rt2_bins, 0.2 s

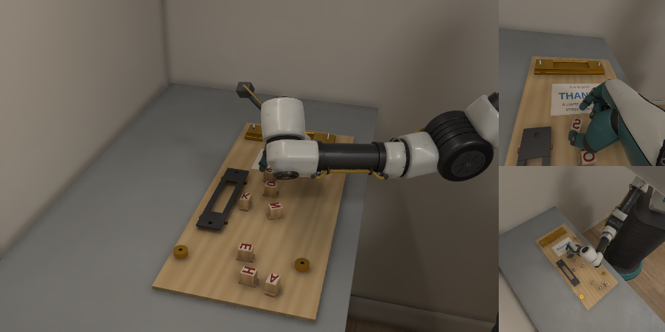R 474 -483 57, 24 -36 -90, -83 -56 0, 24, tips 15 19 124, 16 74 125, 6 43 74, -10 40 66, -22 39 60. Base. Camera 785 439 654, -23 -81 -53, -96 27 1

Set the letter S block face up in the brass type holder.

0 130 129 124 128 128 128 190 128 128 128 128 128 128 128 128 128 128 128 128 128 128 128 128 128 128
